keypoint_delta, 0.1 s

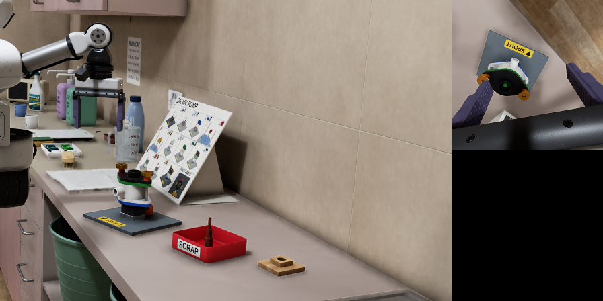R -309 253 1667, 1 100 1, -99 1 10, 99. Base. Camera 1434, 1 18 98, 100 -6 0

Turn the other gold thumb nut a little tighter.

R498498495511501498490500500
